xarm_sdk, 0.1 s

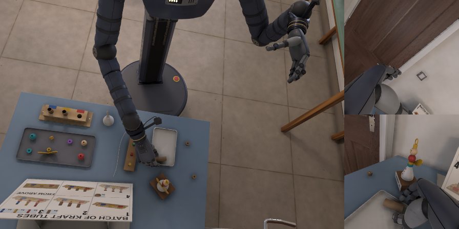R 609 -105 22, 14 47 -87, 99 -1 16, 18, tips 16 24 125, 16 70 126, 6 44 74, -10 40 66, -22 39 60. L 456 249 536, 48 -87 -12, -87 -49 5, 96, tips 15 12 123, 21 -106 124, 4 -106 125, -13 -107 122, -28 -104 102. Camera 849 -274 1194, -35 21 -92, 14 98 17
right.set_servo_cartesian([609.5, -104.8, 22.5, 169.8, -27.5, 94.0])
right.set_gripper_position(157)
right.move_thumb(16.1, 24.3, 124.6)
right.move_index(15.6, 70.3, 125.6)
right.move_middle(6.0, 43.6, 74.2)
right.move_ring(-9.6, 40.2, 65.6)
right.move_little(-21.7, 38.8, 59.8)
left.set_servo_cartesian([455.5, 248.6, 535.5, 159.3, -82.3, -40.4])
left.set_gripper_position(850)
left.move_thumb(15.0, 12.0, 123.1)
left.move_index(21.1, -105.6, 124.2)
left.move_middle(4.0, -106.2, 125.3)
left.move_ring(-12.6, -106.9, 121.5)
left.move_little(-28.2, -104.4, 102.2)

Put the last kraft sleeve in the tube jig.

right.set_servo_cartesian([609.2, -105.1, 20.8, 169.9, -27.5, 93.9])
right.set_gripper_position(127)
right.move_thumb(15.1, 28.3, 124.6)
right.move_index(15.6, 65.3, 125.6)
right.move_middle(6.0, 43.9, 74.5)
right.move_ring(-9.6, 40.5, 64.8)
right.move_little(-21.5, 39.2, 59.4)
left.set_servo_cartesian([456.1, 248.8, 535.3, 159.2, -82.3, -40.2])
